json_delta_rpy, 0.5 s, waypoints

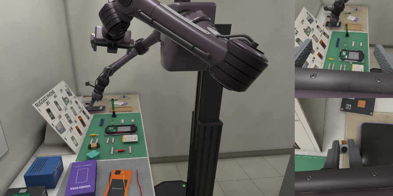R 587 -356 53, 51 8 -86, 17 -98 1, 14. L 353 173 494, 15 -88 -45, -99 -11 -13, 110. Base. Camera 275 907 562, -7 -94 -34, -100 7 0

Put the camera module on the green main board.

{"right": {"position": {"x": -15.7, "y": -13.8, "z": 6.0}, "rotation": {"roll": 7.9, "pitch": 8.4, "yaw": -17.8}, "grip": 0.12}, "left": {"position": {"x": -0.3, "y": 0.2, "z": 0.0}, "rotation": {"roll": 0.0, "pitch": -0.1, "yaw": 0.0}}, "base": {"forward": 0.2, "left": 0.0, "turn_left": 0.0}}
